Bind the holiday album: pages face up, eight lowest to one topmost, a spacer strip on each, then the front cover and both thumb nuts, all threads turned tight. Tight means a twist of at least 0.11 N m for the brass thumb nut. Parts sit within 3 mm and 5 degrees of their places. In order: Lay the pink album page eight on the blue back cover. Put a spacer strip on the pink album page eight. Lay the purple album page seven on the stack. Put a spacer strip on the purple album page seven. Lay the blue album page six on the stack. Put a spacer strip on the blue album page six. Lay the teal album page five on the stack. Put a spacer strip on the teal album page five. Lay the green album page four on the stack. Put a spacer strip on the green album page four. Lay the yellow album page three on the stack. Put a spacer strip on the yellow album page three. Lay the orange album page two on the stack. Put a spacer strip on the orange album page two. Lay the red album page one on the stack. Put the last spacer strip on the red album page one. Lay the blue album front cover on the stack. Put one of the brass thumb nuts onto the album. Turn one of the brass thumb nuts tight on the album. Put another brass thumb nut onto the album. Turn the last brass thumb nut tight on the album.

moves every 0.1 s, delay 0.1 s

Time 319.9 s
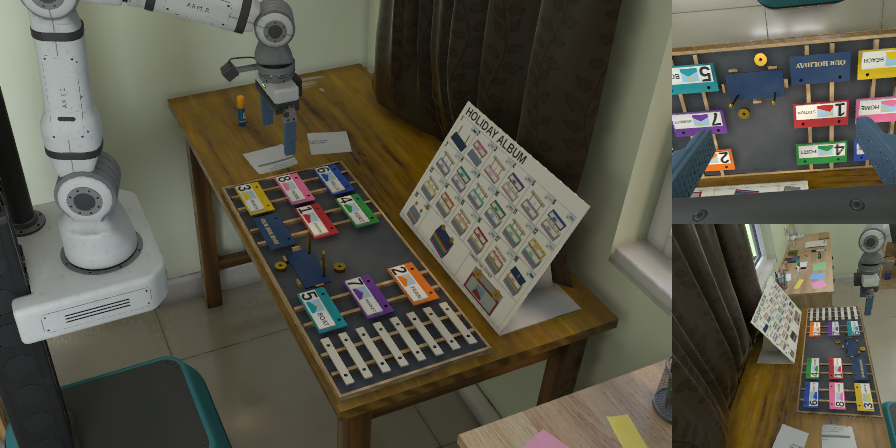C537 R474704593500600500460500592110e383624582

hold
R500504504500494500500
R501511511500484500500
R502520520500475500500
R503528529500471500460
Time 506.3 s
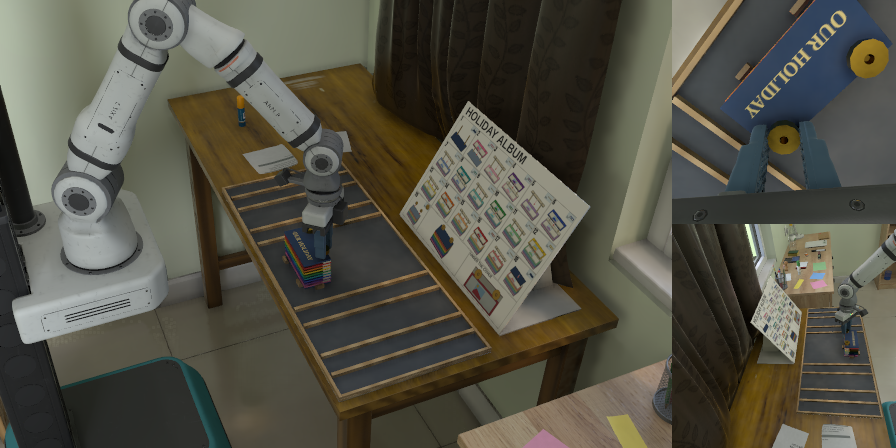C537 R495759574501600500554500584024e428636578

R499500500500564501500
R499500500500564500500
R500500500500564500500
R500500500500564500500
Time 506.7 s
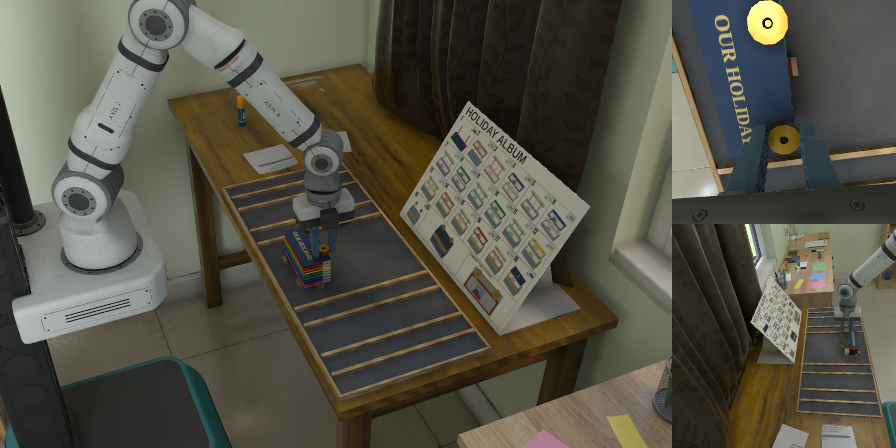C537 R495759574500600500599500512024e428636578

R500500500500564500500
R500500500500564500500
R500500500500563500500
R500500500500557500500
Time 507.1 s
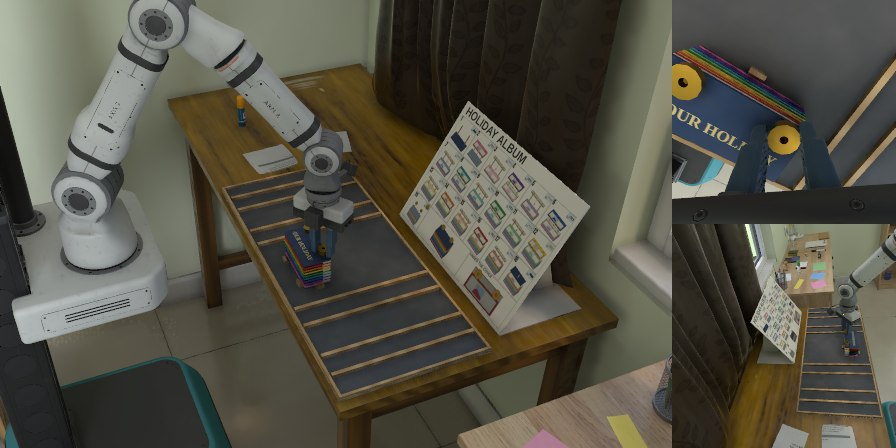C537 R495759574500600500572500431024e428636578

R500500500500550500500
R500500500500539500500
R500500500500529500510
R500500500500516500508
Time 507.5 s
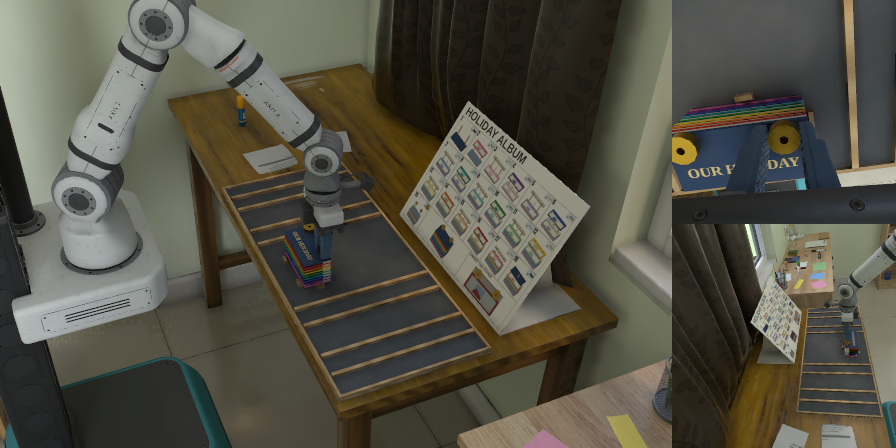C537 R495759574500600500524500403024e428636578

hold
R500500500500501500500
R500499500500496500500
R500499500500477500500
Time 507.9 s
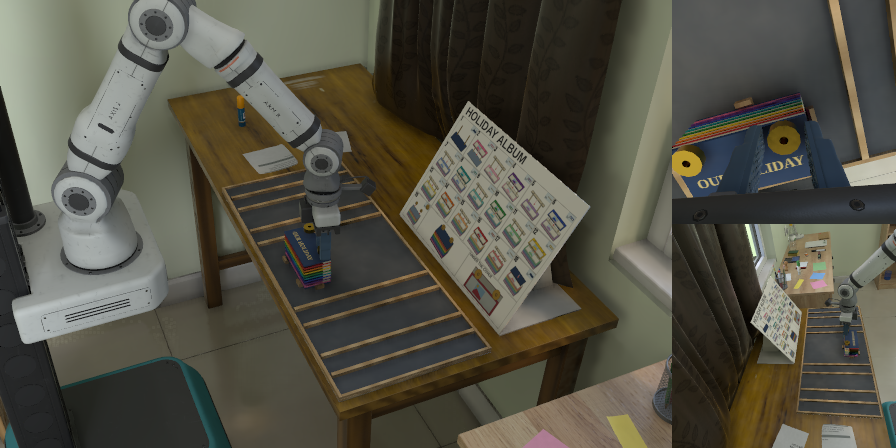C537 R495759574500600500519500402032e428636578

R500499500500455500500
R500499500500443500500
R500499500500440500500
R500500500500440500500
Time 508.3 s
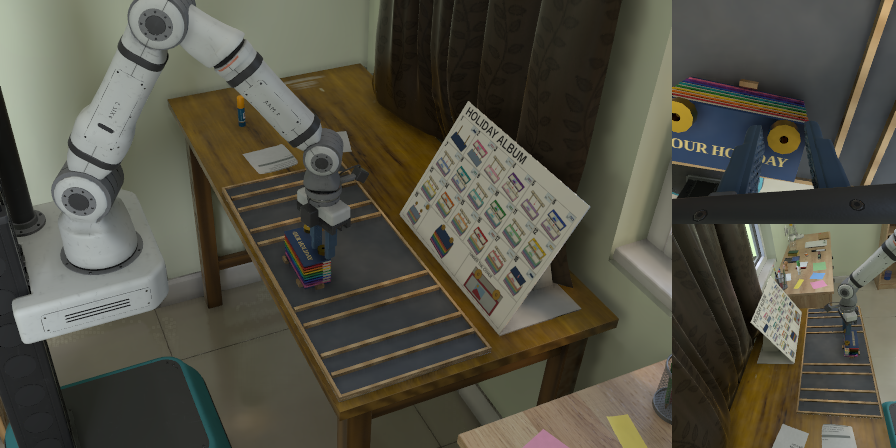C537 R495759574500600500578500437032e428636578

R500500500500440500500
R500500500500440501500
R500500500500440501500
R500500500500440500500
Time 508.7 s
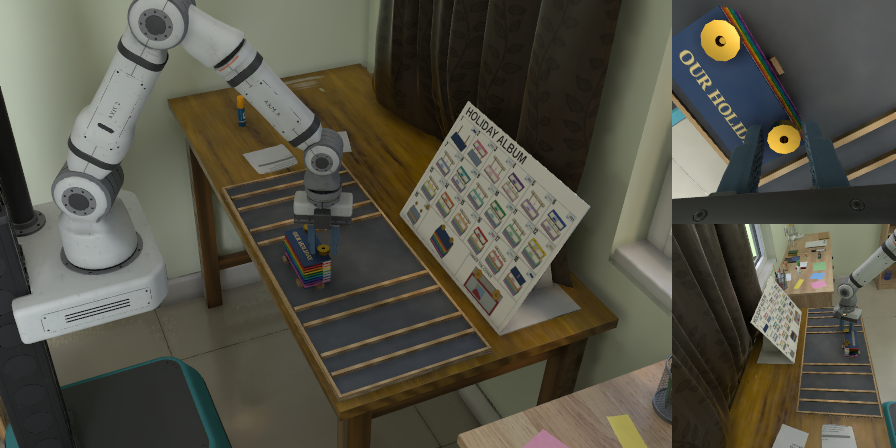C537 R495759574500600500599500515032e428636578

R500500500501440500500
R499499500501440500500
R500500500500439500500
R500500500500439500500
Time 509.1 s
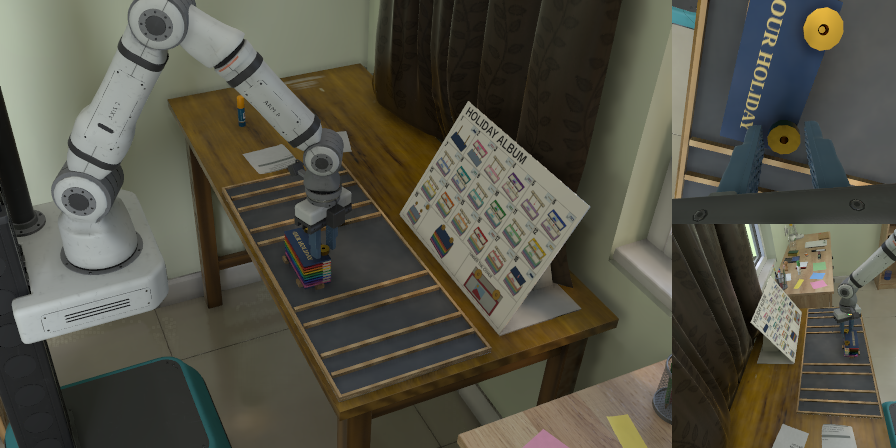C537 R495759574500600500555500583032e428636578

R500500500500440500500
R500500500500440500500
R500500500500440500500
R500500500500440500500
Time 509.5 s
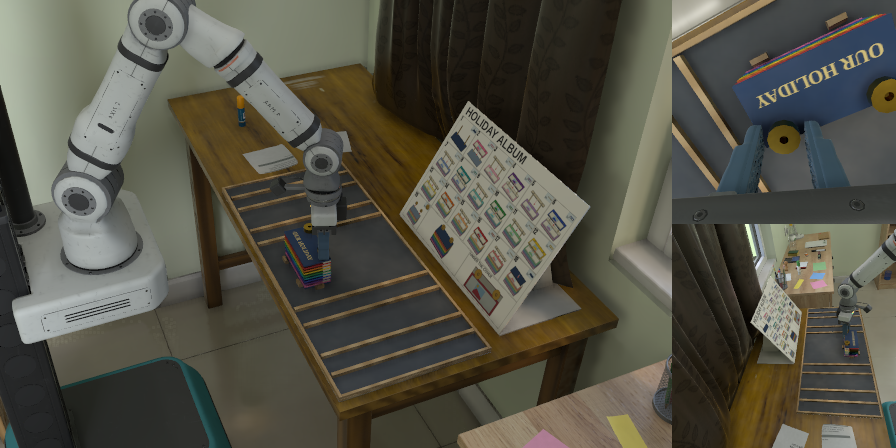C537 R495759574500600500476500597032e428636578

R500500500500440500500
R500499500500440500500
R500499500500440500500
R500500500500440500500
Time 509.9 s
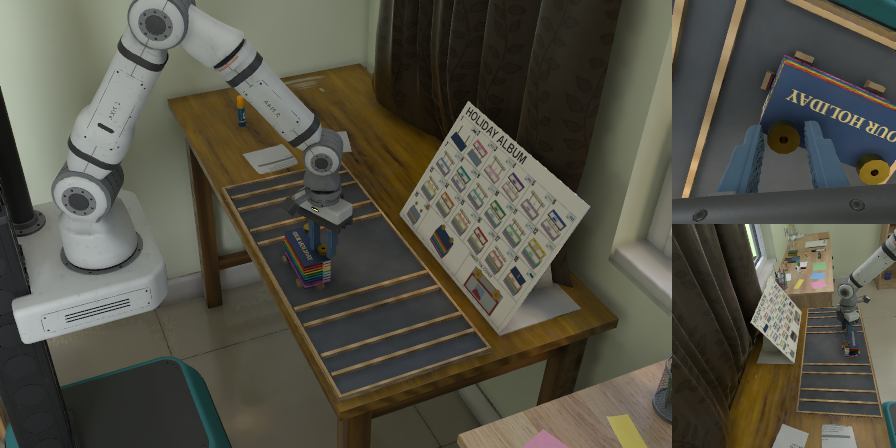C537 R495759574500600500412500548032e428636578

R500500500500440500500
R499500500500440500500
R500500500500440500500
R500500500500440500500
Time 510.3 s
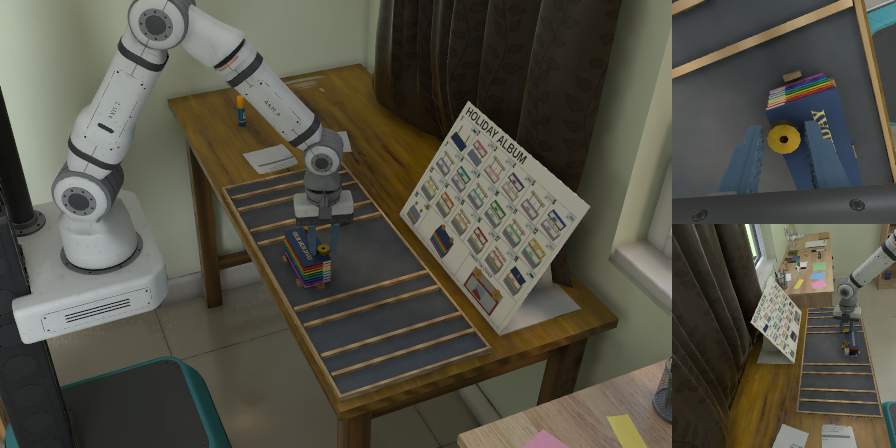C537 R495759574500600500406500467032e428636578

R500500500500439500500
R500500500500439500500
R500499500500444500469
R500499500500463500500
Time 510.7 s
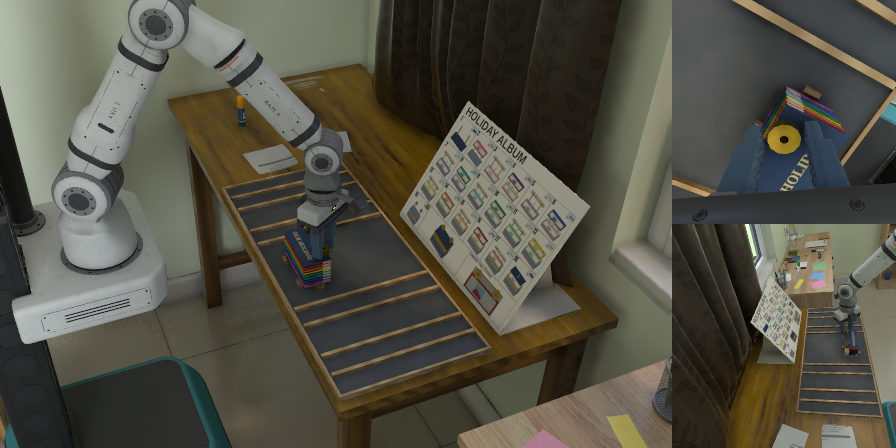C537 R495759574500600500452500412032e428636578

hold
hold
hold
hold
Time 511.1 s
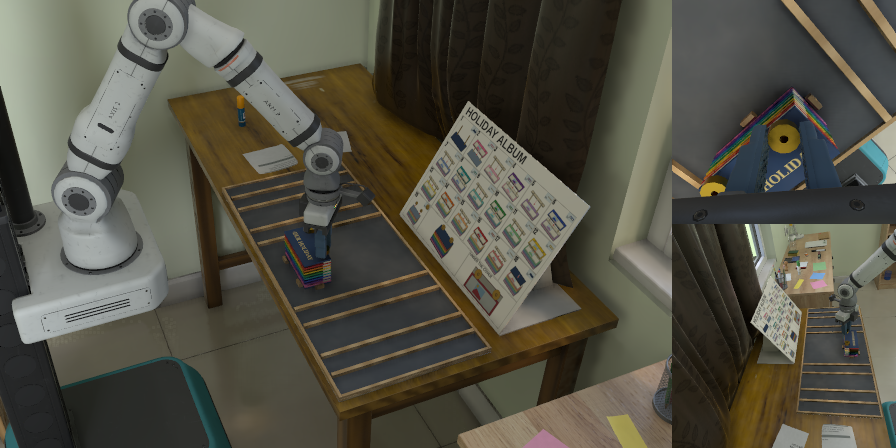C537 R495759574500600500472500404024e428636578

hold
hold
hold
hold
R500501500
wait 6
R500502500500524500500
R500502500500549500500
R500502500500563500500
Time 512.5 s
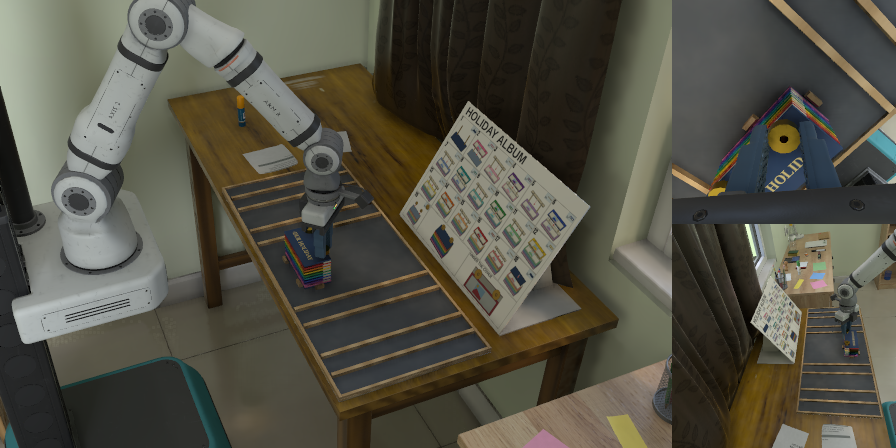C537 R495759574500600500445500417024e428636578

R500502500500565500500
R500502500500565500500
R500502500500565500500
R499502500500565500500
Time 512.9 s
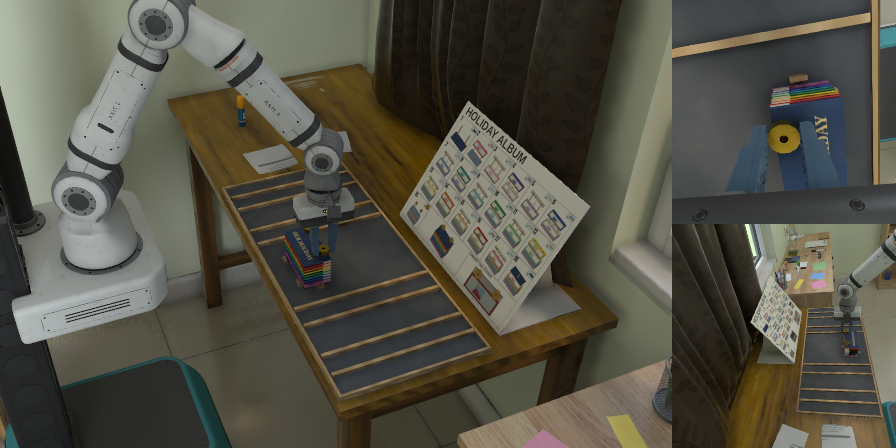C537 R495759574500600500400500490024e428636578

R499502500500565500500
R499502500499565500500
R499502500499565500500
R499502500500565500500
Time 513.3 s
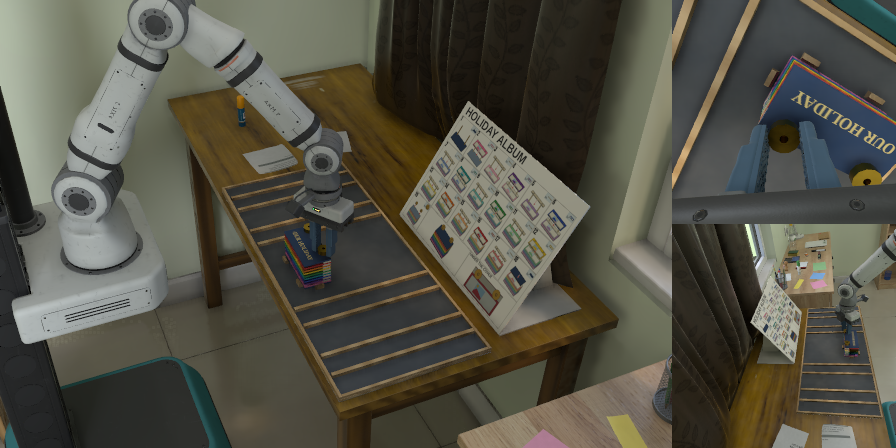C537 R495759574500600500430500571024e428636578

R499502500500565500500
R499502500500565500500
R499502500500565500500
R499502500500565500500
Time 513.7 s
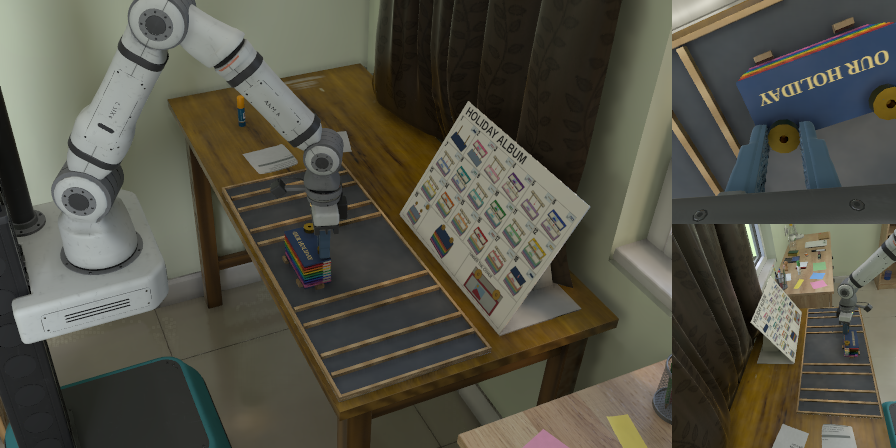C537 R496759574500600500511500599024e428636578

R499502500500565500500
R499502500500565500500
R499502500500566500500
R499502500500566500500
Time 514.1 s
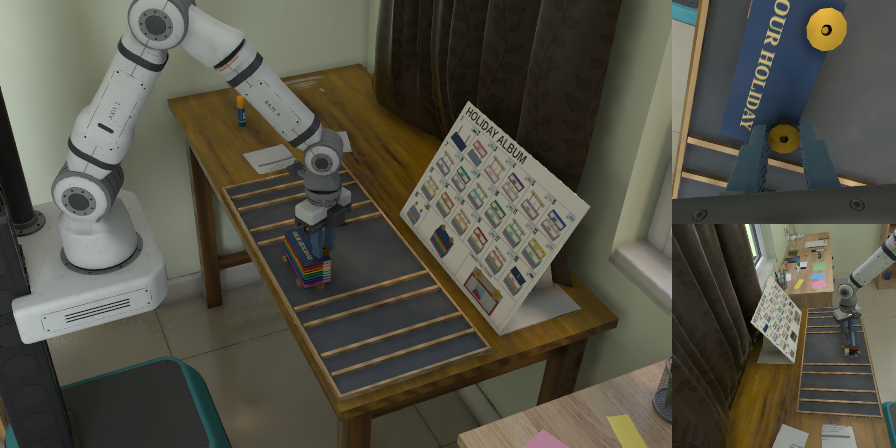C537 R495759574500600500584500554024e428636578

R499502500500565500500
R499502500500565500500
R500502500500565500500
R500502500500565500500
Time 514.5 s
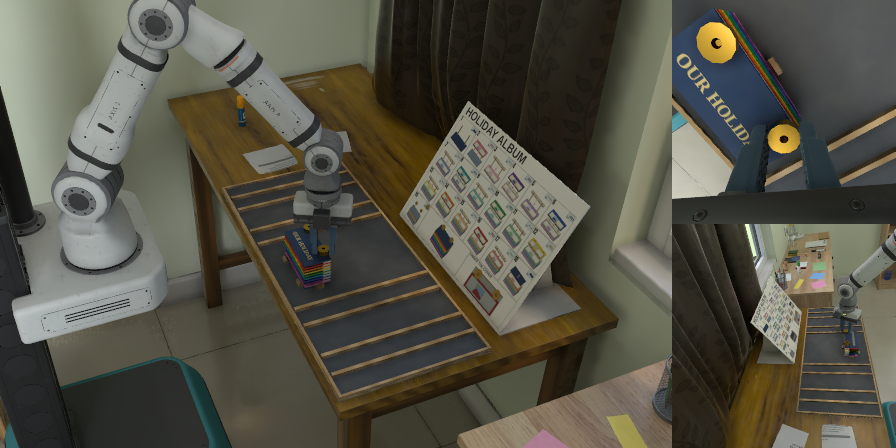C537 R495759574500600500598500479024e428636578

R500502500500564500500
R500502500500558500500
R500502500500550500500
R500502500500539500500
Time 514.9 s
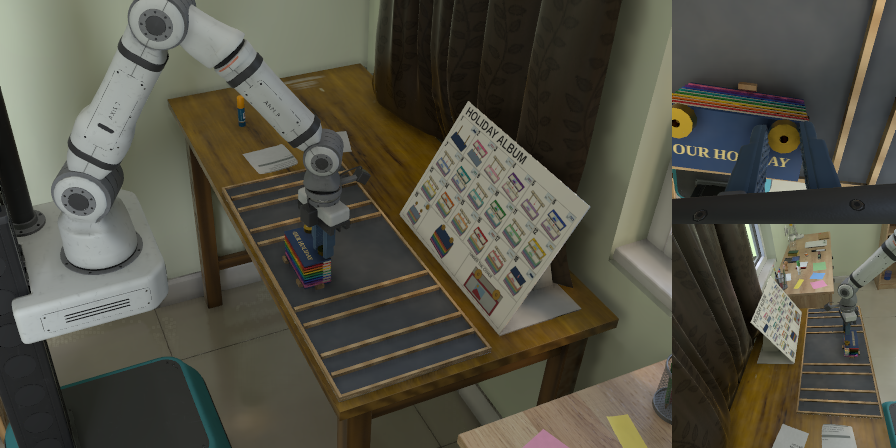C537 R495759574500600500544500410024e428636578

R500502500500530500510
R500502500500517500508
hold
hold
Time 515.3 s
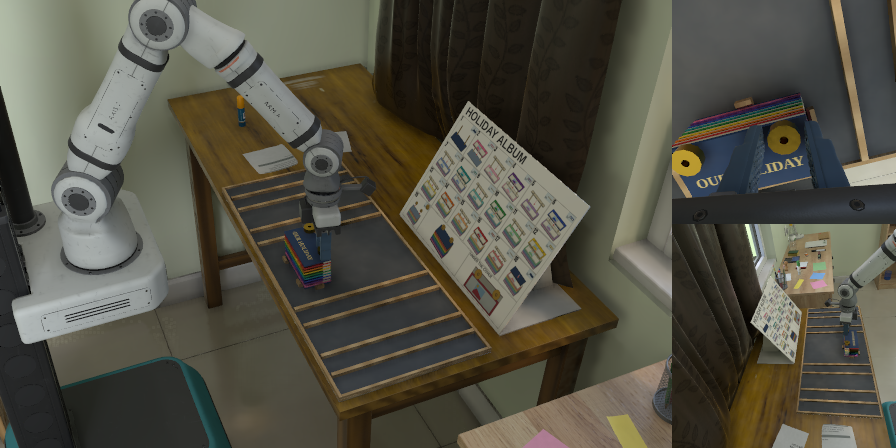C537 R495760574500600500518500402033e428636578

R500500500500496500500
R500499500500476500500
R500499500500453500500
R500499500500439500500
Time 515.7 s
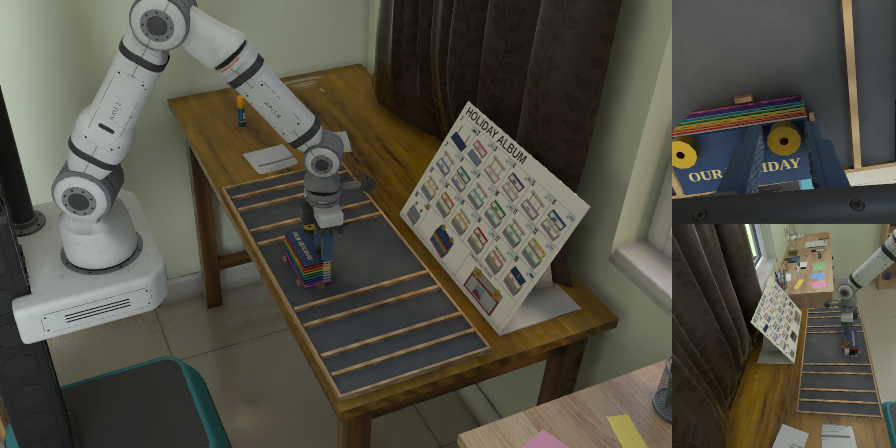C537 R495759574500600500548500412032e428636578

R500500500500436500500
R500500500500436500500
R499500500500436500500
R500500500500436500500
